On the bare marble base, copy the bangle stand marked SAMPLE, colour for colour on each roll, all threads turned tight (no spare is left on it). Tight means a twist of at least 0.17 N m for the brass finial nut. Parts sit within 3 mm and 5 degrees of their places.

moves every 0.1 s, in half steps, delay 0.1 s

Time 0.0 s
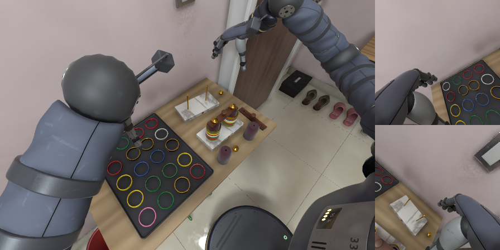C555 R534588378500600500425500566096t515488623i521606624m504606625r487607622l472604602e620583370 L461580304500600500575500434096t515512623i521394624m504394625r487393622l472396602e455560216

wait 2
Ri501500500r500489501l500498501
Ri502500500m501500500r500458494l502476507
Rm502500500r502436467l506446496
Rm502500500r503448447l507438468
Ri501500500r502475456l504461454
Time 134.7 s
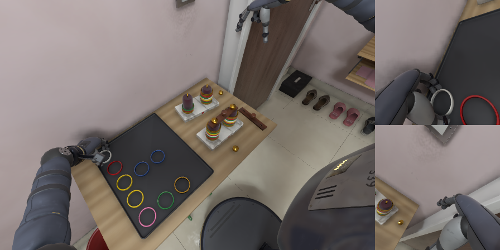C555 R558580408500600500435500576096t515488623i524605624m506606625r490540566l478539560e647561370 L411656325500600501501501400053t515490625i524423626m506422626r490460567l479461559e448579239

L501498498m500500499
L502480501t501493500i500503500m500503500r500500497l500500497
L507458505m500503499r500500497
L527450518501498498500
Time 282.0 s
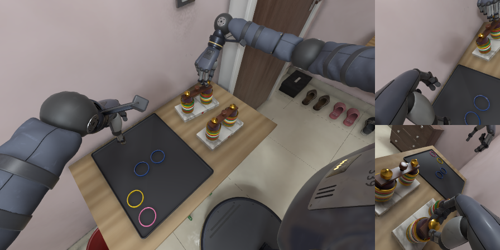C555 R520626397500600500436500423016t515530624i524562625m506561625r490542556l478541551e595580372 L452598317500600500526500404064t515493624i524414626m506414626r490460566l479462559e441548215

R500506500
hold
hold
hold
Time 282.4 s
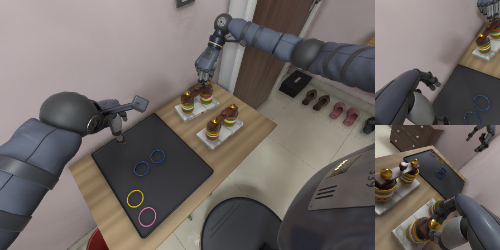C555 R520626397500600500436500423016t515530624i524562625m506560625r490542556l478541551e594580372 L452598317500600500526500404064t515493624i524414626m506414626r490460566l479462559e441548215

R498506499
hold
Rt500513497m500496499r500501499
R501506498
hold
R502504501
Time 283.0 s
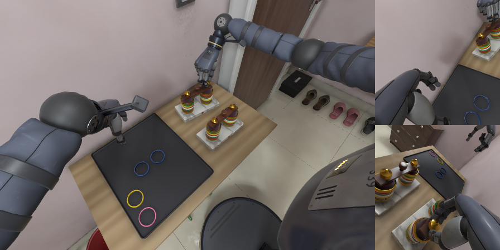C555 R520626397500600500436500423016t515530624i524562625m506561625r490543556l478541551e594581372 L452598317500600500526500404064t515493624i524414626m506414626r490460566l479462559e441548215

R503498503
Rt502513496i498492497m500494497
R501498503
hold
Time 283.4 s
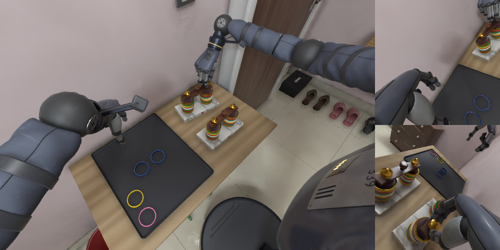C555 R520627397500600500436500423016t514531624i524563626m506562626r490543556l478541551e594581372 L452598317500600500526500404064t515493624i524414626m506414626r490460566l479462559e441548215

R498500504
hold
R498500499
hold
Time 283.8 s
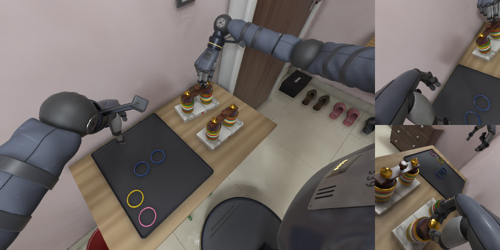C555 R520627398500600499436500423016t515531624i524563625m506562625r490543556l478541551e594580372 L452598317500600500526500404064t515493624i524414626m506414626r490460566l479462559e441548215

hold
R501498498
hold
hold
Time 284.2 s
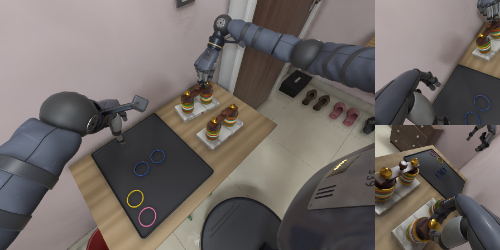C555 R520627397500600500436500423016t515531624i524563625m506561625r490543556l478541551e594581372 L452598317500600500526500404064t515493624i524414626m506414626r490460566l479462559e441548215

R502500501
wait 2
R500502500
R500506500
R500506500
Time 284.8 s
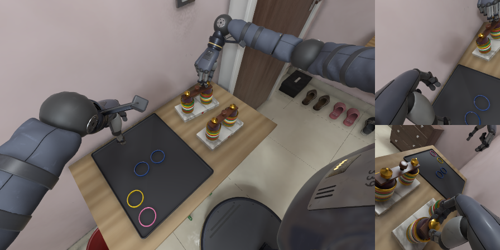C555 R520627397500600500436500423016t515531624i524563625m506561625r490543556l478541551e594581372 L452598317500600500526500404064t515493624i524414626m506414626r490460566l479462559e441548215

R500504500500504500500
R502502501502522501500e529506504
R502500501503546499500
R502502501501570498500
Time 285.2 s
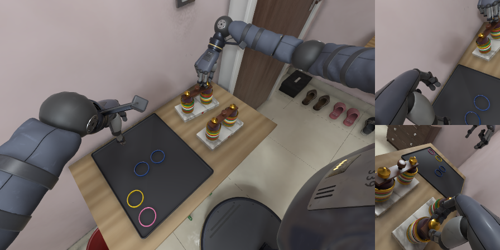C555 R520628397500600500431500428016t515531624i524563625m506561625r490543556l478541551e597582372 L452598317500600500526500404064t515493624i524414626m506414626r490460566l479462559e441547215

R502502501500586500500
R502500501499592502500
R503500499499594502500
R503500499500592500500
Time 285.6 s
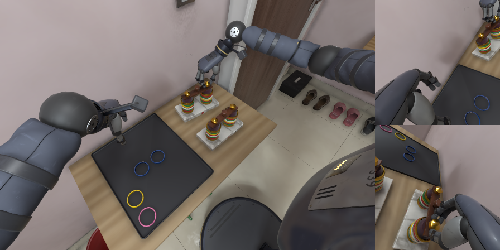C555 R520628397501600500402501479016t515531624i524563625m506561625r490543556l478541551e613586371 L452598317500600500526500404064t515493624i524414626m506414626r490460566l479462559e441547215

R501500498500588500500
R501500498502590501500
R501500498500592500500
R499500497500592500500
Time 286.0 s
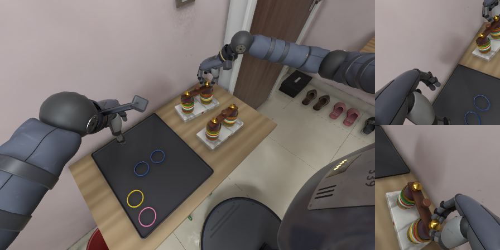C555 R520628397500600500411500546016t515531624i524563625m506561625r490543556l478541551e619589368 L452598317500600500526500404064t515493624i524414626m506414626r490460566l479462559e441547215

R499500497501592498500t502512497i498490497m500494498
R499500497500580500500
R499500497500562500500
R499500497499536497500
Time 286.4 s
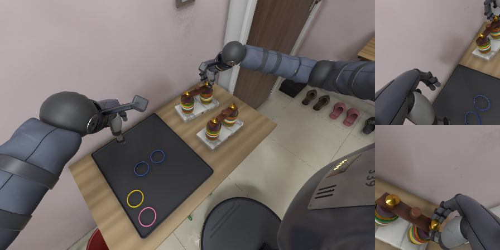C555 R520628397499600500458499591016t514530624i524562625m506561625r490543556l478541551e610595365 L452598317500600500526500404064t515493624i524414626m506414626r490460566l479462559e441547215

R499500497499514497500
hold
hold
Rt502507498i499495498m500497499
